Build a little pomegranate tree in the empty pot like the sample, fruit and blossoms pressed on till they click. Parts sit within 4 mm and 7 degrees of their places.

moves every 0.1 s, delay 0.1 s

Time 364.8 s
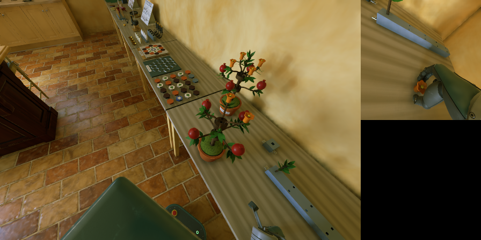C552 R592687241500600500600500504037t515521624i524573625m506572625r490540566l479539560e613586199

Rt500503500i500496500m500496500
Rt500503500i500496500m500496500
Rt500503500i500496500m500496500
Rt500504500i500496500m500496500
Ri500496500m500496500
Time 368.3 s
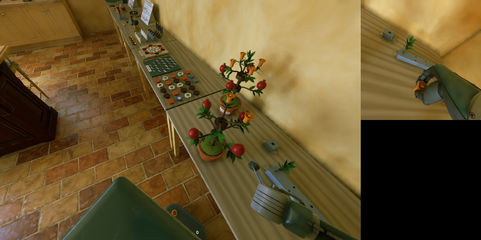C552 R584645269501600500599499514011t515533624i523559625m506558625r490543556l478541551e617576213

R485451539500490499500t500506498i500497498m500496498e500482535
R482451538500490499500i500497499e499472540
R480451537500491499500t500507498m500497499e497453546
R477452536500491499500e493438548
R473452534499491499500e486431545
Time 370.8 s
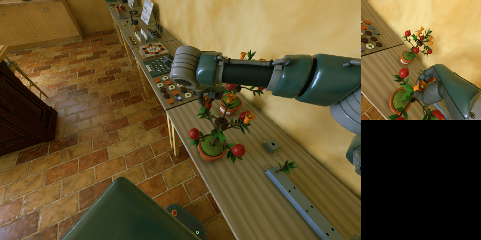C552 R526587342507600501576494565013t515532624i524559625m506559625r490543556l478541551e574529283

hold
R500500499
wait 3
R500502498500500501500
R500504498
R500505498
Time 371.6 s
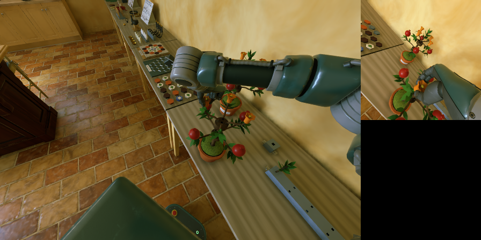C552 R526587342507600501576494565013t515532624i524560625m506559625r490543556l478541551e575529283

R499504499
R499504499
R499505499e504511501
R499506499e504515502
R499505499e503514502
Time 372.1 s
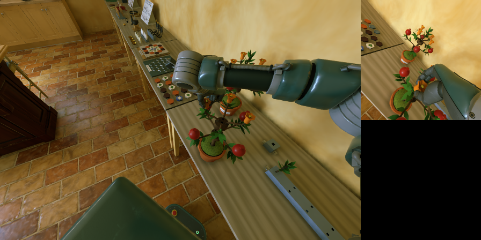C552 R527590341506600501576495565013t515532624i524560625m506559625r490543556l478541551e575531283

R499503499e502509501
R499501499501500500500
hold
hold
hold
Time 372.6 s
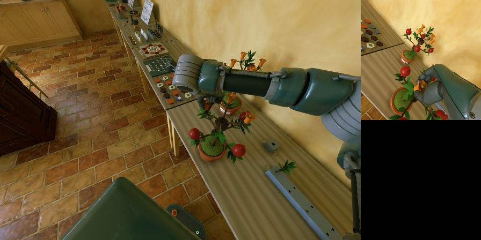C552 R527592341506600501576494565013t515532624i524560625m506559625r490543556l478541551e576535283

R499502499
R499505499
R499507499
R499507499
R499508499i499495499
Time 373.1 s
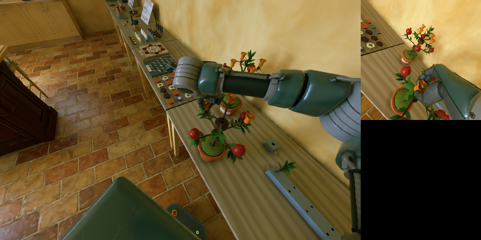C552 R527593341506600502576494565013t516532624i524560625m506559625r490543556l478541551e576536284

Rt499510497i499494498m500495498
R500505499t499511497
hold
R500501498
R500499499
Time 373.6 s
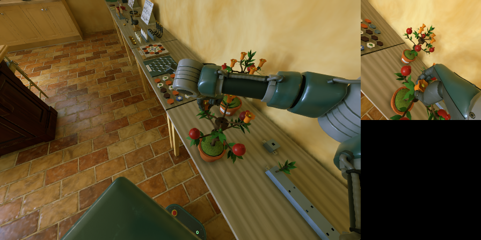C552 R527594342506600502576494565012t515532624i524559625m506558624r490543556l478541551e576537284

R500499499
hold
hold
hold
R499502499
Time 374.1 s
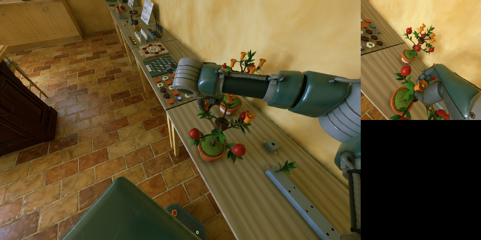C552 R527594341506600501576494565012t514532624i524559625m506558625r490543556l478541551e576537284

R499504499
R499505499
R499506499
R500506499
hold
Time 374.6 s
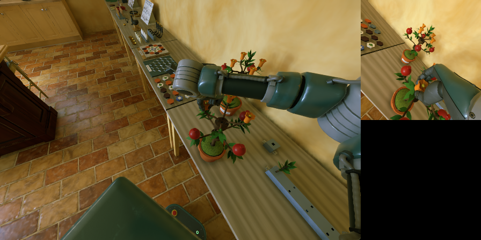C552 R527594342506600502576494565011t514532624i524559625m506558624r490543556l478541551e577537284

hold
Rt502511497m500496499
hold
R500505499
R500506499
hold
R500506498
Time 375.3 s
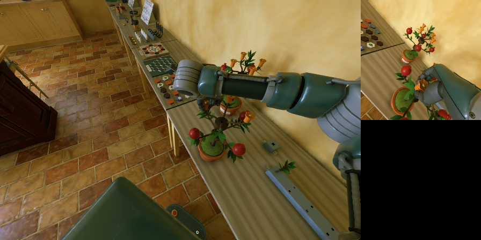C552 R527595342506600502576494565011t515532624i524559625m506557624r490543556l478541551e577537284

hold
Ri499494498m500498499
hold
hold
R500505498
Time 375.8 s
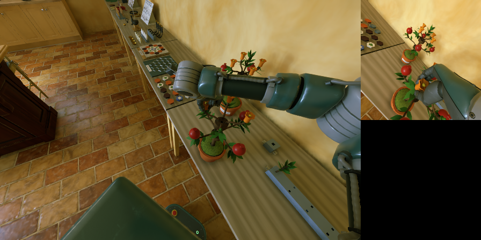C552 R527595342506600502576494565011t516532624i524559625m506557624r490543556l478541551e577538284

R500506498
hold
R500505499
hold
hold
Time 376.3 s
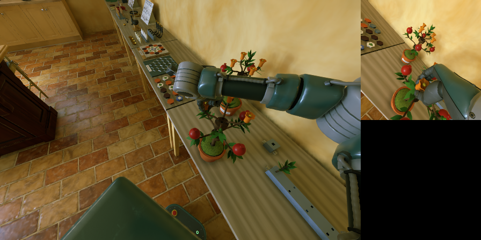C552 R527596342506600502576494565011t516533624i524559625m505557624r490543556l478541551e577538284

hold
R499505498t500510497i498493498m501498500
R499506498
hold
hold
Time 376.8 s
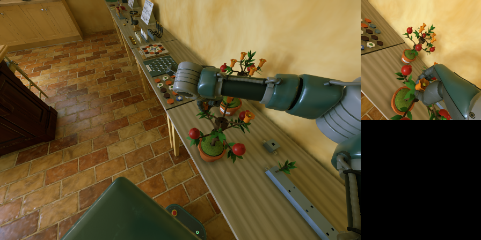C552 R527596342506600502576494565011t516533624i524559625m506557624r490543556l478541551e576538284

hold
R500507499
hold
R500507498
hold
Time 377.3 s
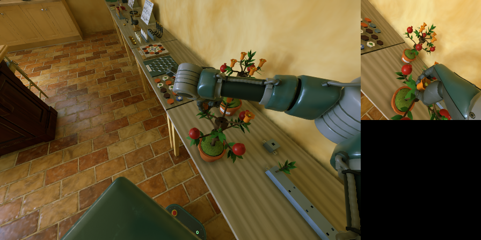C552 R527597342506600501576494565007t515535623i524557625m506556624r490543556l478541551e576539284

Rt500506499
Rt500502500i500497499
Rm500499500
hold
Rt500503499
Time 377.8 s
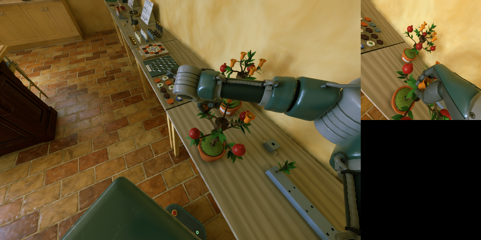C552 R527598341506600501576494565004t515537623i524556624m507556624r490543556l478541551e576539284

Rm500498500
R498499500
hold
Rt501504499
R499500499
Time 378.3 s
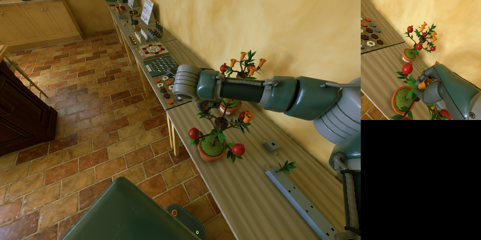C552 R527598341506600501576494565004t515536623i524555624m507555625r490543556l478541551e576539284

hold
hold
R499501499
R499502499e502506500
Re502507500
hold
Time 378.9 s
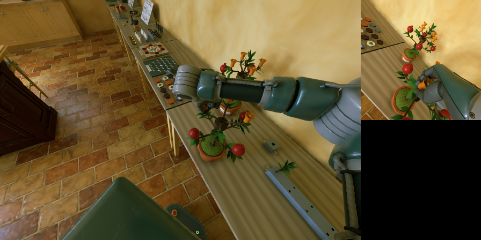C552 R527598341506600501576494565004t515537623i524555624m507555625r490543556l478541551e576540284

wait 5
Rm499498499
hold
hold
R499491499
R499483499
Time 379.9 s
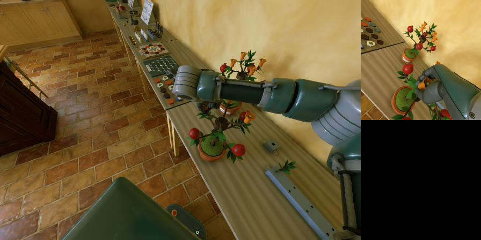C552 R527598341506600501576494565004t515537623i524555624m506555625r490543556l478541551e576541284

R499485499
hold
R499499499
hold
hold
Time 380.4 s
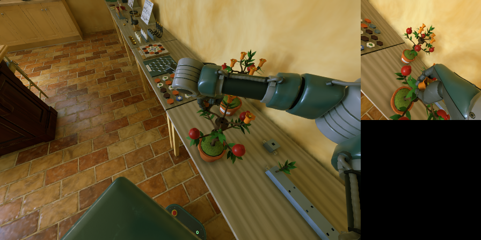C552 R527593341506600501576494565004t515537623i524555624m506555625r490543556l478541551e576538284

R499501499
hold
R499502499
R499503499
R499504499
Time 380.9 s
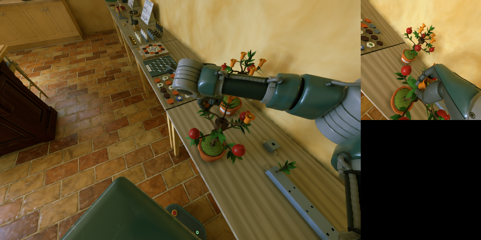C552 R527594341506600501576494565004t515537623i524555624m506555625r490543556l478541551e577539284

R499503499
hold
hold
hold
R499501500
R499503500
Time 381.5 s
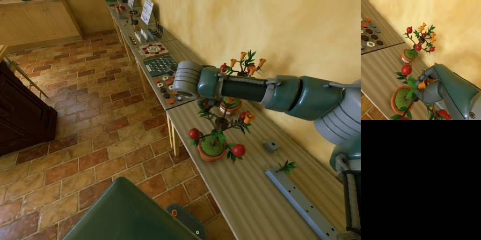C552 R527595341506600501576494565004t515537623i524555624m506555625r490543556l478541551e577539284

R499504499
R499504499
R499504499
R499504499
R499504499
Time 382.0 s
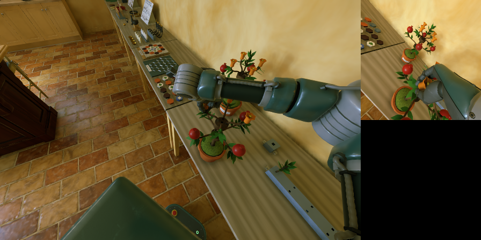C552 R527597341506600501576494565004t515537623i524555624m506555625r490543556l478541551e577541284

hold
R499501499
hold
hold
Rt500503500i499498500m500498499
Rt500501500i500499500m500499500
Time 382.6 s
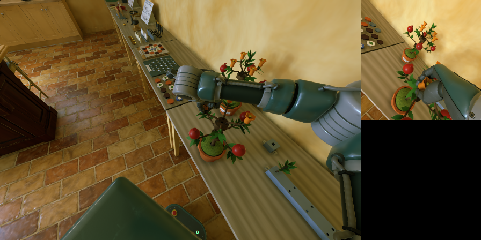C552 R527598341506600501576494565003t515537623i524555624m506555625r490543556l478541551e577541284

Rt500499500i500501500m500501500
hold
Rt500498500i500502500m500502500
Rt500497500i500503500m500503500
Rt500495500i500506500m500506500
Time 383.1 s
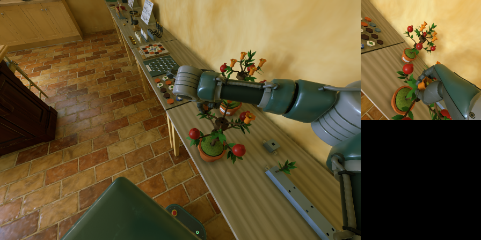C552 R527598341506600501576494565007t515535623i524557624m506556625r490543556l478541551e577541284

Rt500489501i500512501m500513501r500500503l501498503
Rr500498506l500498505
Rt500491501i500509501r500499504l500499504
R499501499t499493501i500506501r500498505l500500502
Rt500495500i500502500r500499504l500500502
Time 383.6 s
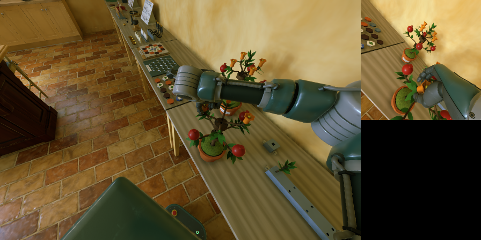C552 R527598341506600501576494565030t515524624i524570625m506569626r490542561l478540555e577541284

Rt500495500m501501500r500498503
Rr500500502
Rt499496500r500500502l501500502
R498495499
R498489499
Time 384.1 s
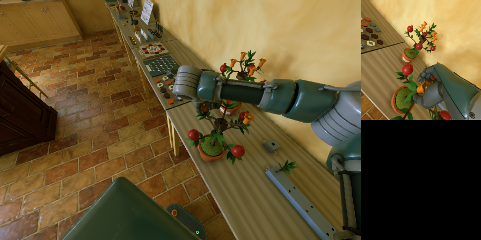C552 R527598341506600501576495565034t515522624i524571625m507570626r490540566l478539558e577541284

R498485499t499499501l500500501
R499484499t500503500
R499488500t500504500
hold
hold
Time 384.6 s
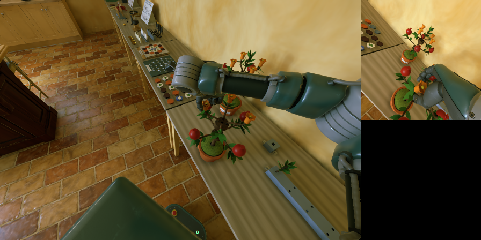C552 R527592341506600501576494565034t515522624i524571625m507570626r490540566l478539559e577538284

hold
hold
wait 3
R499500498
hold
hold
